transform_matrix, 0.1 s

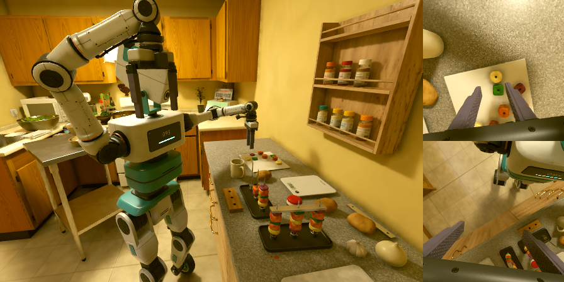R 323 -185 1384, 0 0 -100, 0 100 0, 128. L 347 540 1031, 1 1 -100, -64 77 0, 52. Base. Camera 779 -590 1487, -51 79 -33, 84 54 -2
right matrix: -1.000 0.000 0.000 0.323 0.000 1.000 0.001 -0.185 0.000 0.001 -1.000 1.384; gripper: 0.128
left matrix: -0.766 -0.643 0.008 0.347 -0.643 0.766 0.008 0.540 -0.012 0.001 -1.000 1.031; gripper: 0.052
base: 0.000 0.000 0.000

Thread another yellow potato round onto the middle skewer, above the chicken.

right matrix: -1.000 0.000 0.000 0.323 0.000 1.000 0.000 -0.185 0.000 0.000 -1.000 1.383
left matrix: -0.766 -0.643 0.002 0.339 -0.643 0.766 0.009 0.544 -0.007 0.005 -1.000 0.993
